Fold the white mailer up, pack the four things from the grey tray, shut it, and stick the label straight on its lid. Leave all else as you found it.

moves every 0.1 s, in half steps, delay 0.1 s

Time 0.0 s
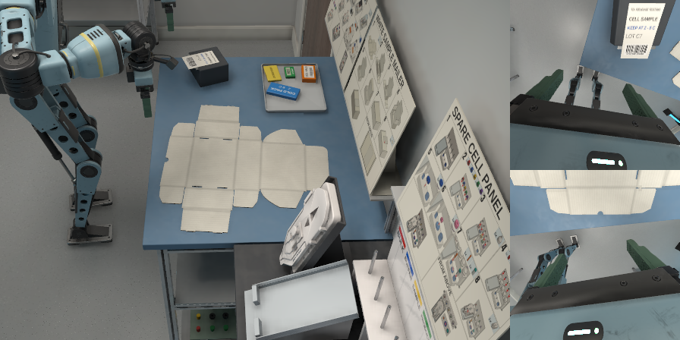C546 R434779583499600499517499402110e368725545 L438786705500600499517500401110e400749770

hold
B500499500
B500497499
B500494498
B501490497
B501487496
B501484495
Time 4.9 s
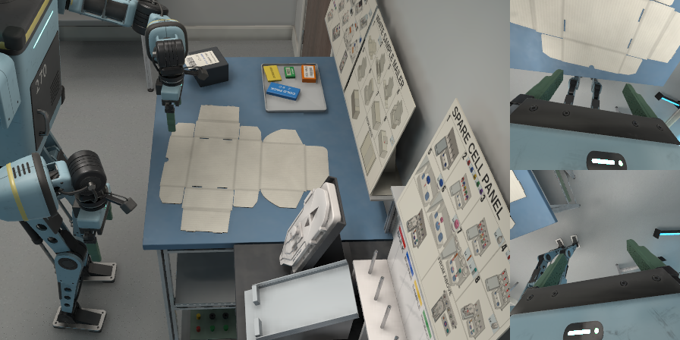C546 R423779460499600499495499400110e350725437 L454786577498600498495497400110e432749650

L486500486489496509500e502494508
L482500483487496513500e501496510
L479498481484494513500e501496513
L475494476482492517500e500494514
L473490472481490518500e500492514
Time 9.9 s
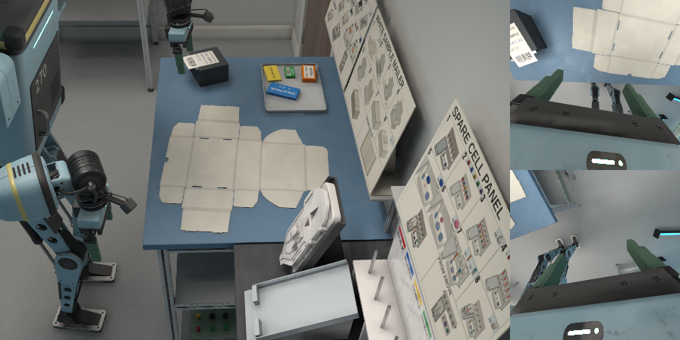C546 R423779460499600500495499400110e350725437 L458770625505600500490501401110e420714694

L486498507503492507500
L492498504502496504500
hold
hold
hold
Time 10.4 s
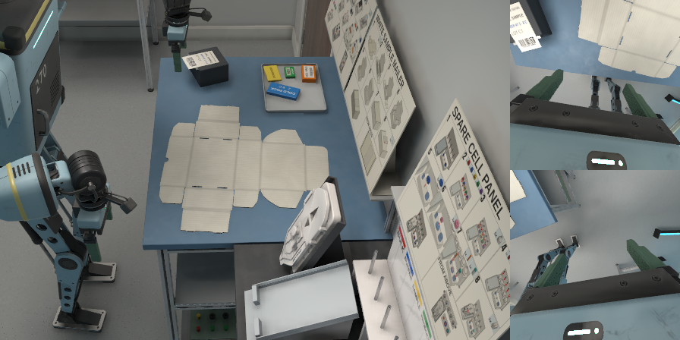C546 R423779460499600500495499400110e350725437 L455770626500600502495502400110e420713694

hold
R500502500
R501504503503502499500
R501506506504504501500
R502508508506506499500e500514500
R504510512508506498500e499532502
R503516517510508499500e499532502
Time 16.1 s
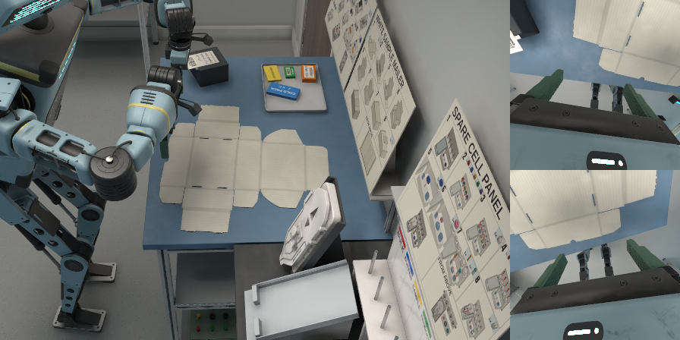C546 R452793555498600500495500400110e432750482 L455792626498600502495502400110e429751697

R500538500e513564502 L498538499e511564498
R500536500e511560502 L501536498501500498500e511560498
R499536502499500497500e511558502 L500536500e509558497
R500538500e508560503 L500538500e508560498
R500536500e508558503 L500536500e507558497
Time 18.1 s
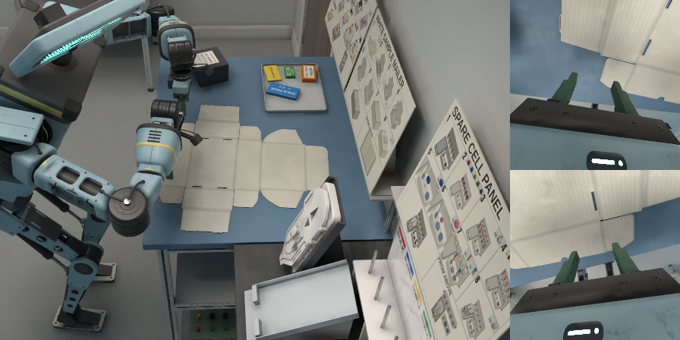C546 R453820556500600500495500400047e436780482 L456820627500600503495503400048e432781698

R500516500500500500460 L499518502500500500460
R500506500500500500468 L500506500500500500466
L500500500
hold
hold
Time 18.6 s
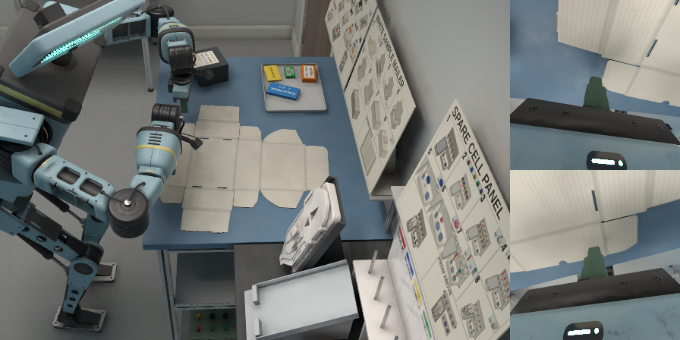C546 R453822556500600500495500400000e435781482 L455822627500600503495503400000e431782698

R502526501 L501528503
R502550501 L501554503
R500550500 L499554502
R500534500 L501536498
R500518500 L500518500
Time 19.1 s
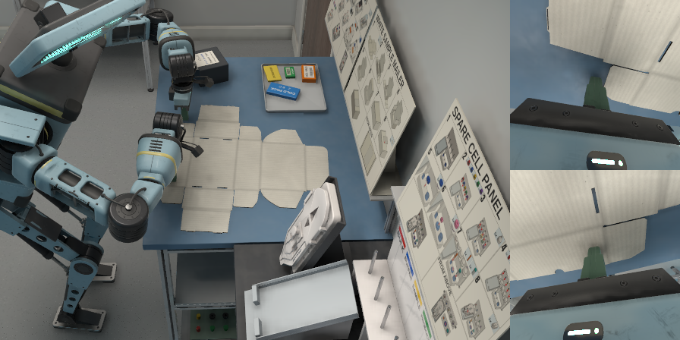C546 R453831556500600500495500400000e434786482 L455832627500600503495503400000e430786698

R500508500
hold
hold
R500510500 L499510490
R500514500 L499510480
R500516500 L498510470
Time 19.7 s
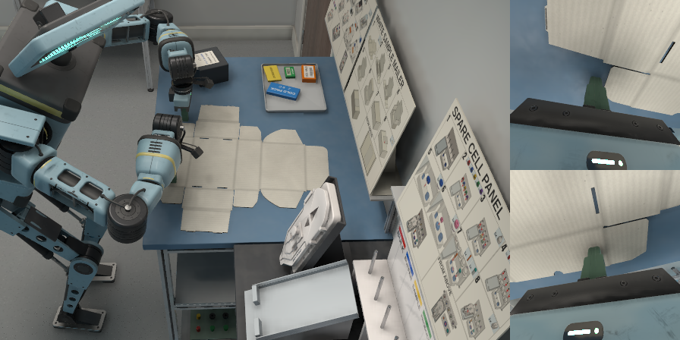C546 R453831556500600499495499400000e434786482 L455832627500600503495503400000e430786697

L497510469
L497502476497500501500
L496492481
R499518502 L497476479
R499518502 L498462477
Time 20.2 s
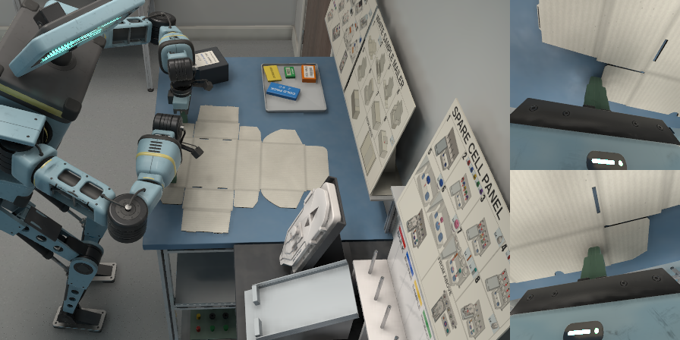C546 R453831556500600499495499400000e434786482 L455830624500600504496504400000e433786695

L499456466490500501500
L498452448486500500500
L497462428483502501500e525488466
R498518503503498502500 L495480415482502502500
L496512416484500502500
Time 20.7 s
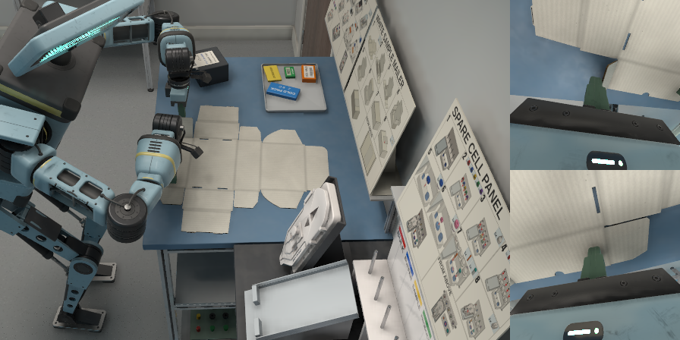C546 R453831556500600500495500400000e434785481 L454819611500600495495495400000e439783687

L499528430486500500500
R499518502 L498548453490500501500
R498514499 L499558473
R497494486 L501552491
R497474464499500502500 L501538498
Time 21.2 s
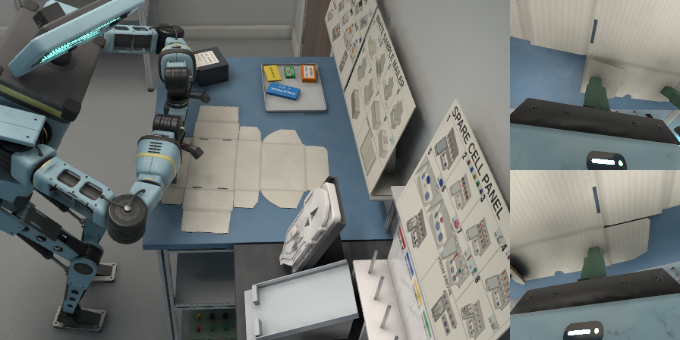C546 R453831555500600500495500400000e434785480 L454830600499599488495488401000e440791681

R496474427 L502520501
R495492396497500501500 L502520501500500500500
R494510390e436486416
R496518408
R499526447
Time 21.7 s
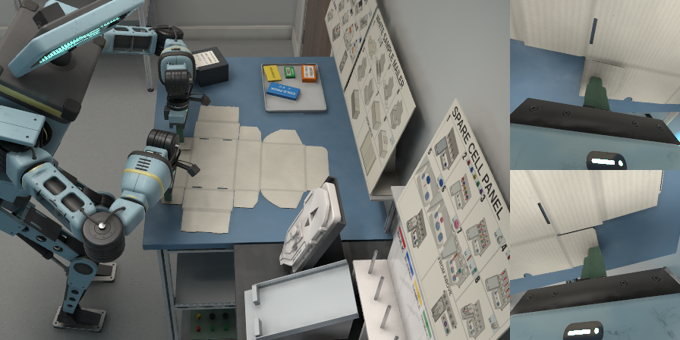C546 R451829531499600499495499400000e420782461 L454830600500599487495487401000e439791681

R501528484
R502520511
R503510524
R504510534500500500500
R504508537
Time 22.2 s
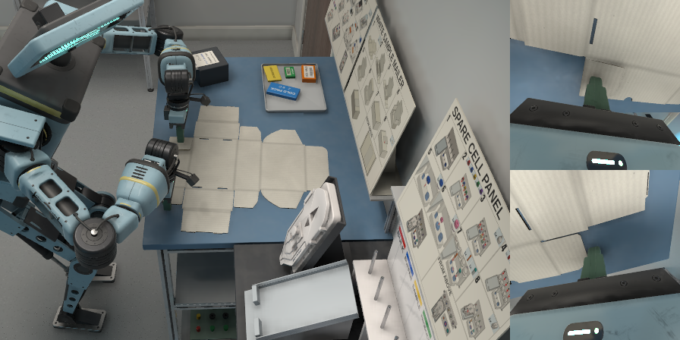C546 R451832531500600497495497400000e420783462 L454830600500599487495488401000e439791681

R503502528
R502492526
R502478526
R504464527
R504458537510498499500
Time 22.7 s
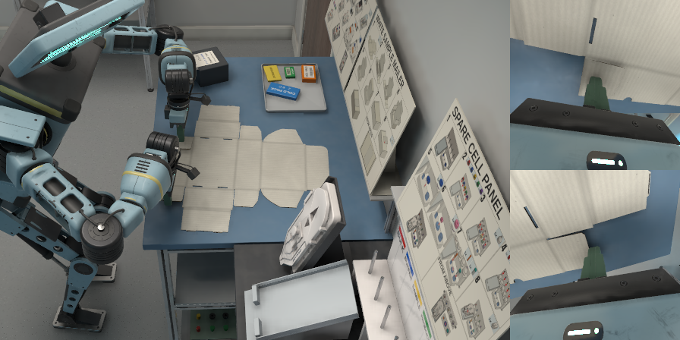C546 R451827533500600495495495400000e423782465 L454830600500599488495488401000e439791681

R504456548514498500500
R505464568517498499500
R507478584520500499500e530498537
R507506587519500501500e530510542
R505520571514500500500
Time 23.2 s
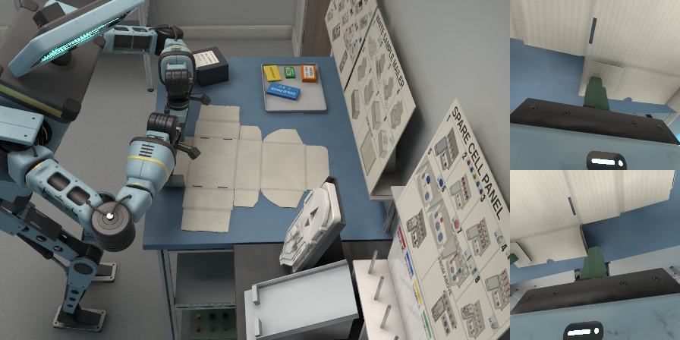C546 R452819549500600507495507400000e430780472 L454830600500599488495488401000e439791681

R504540551510500499500
R504554534506500499500
R503552517
R502536504 L499516497
R504496493 L500492500502500501500
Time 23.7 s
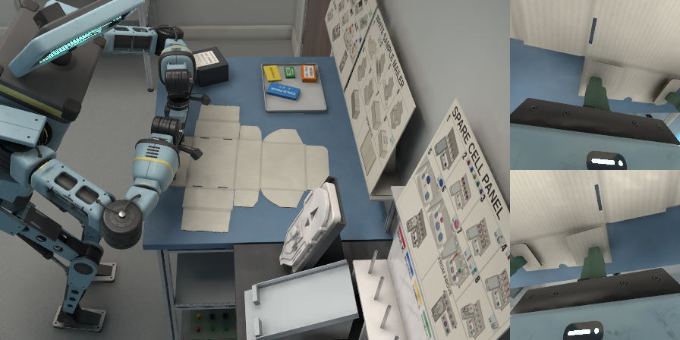C546 R453830557500599512495512401000e431787477 L454830600500599488495488401000e439791681

R505458489 L503462502e509472497
R505434489497500501500 L506432506503500499500
R504428491496500499500 L505424511
R506434492496500499500 L503432509503500499500e512448496
R507446486496500499500 L508444513504500501500e508440506
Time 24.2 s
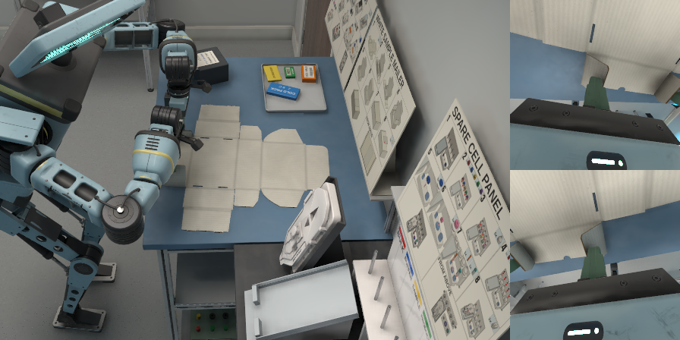C546 R454815555500600510495510401000e433779477 L455815602500600490495490401000e442781681

R517468461494500501500 L522464536507500500500e497456522
R528486432492500502500 L536484565507500500500e483478539
R539494409490500501500e471480454 L549494588510500499500e474478550
R546494396490500501500e463462447 L559492599510500499500e469464554
R546498391490500501500e463466451 L559498602510500499500e467472553
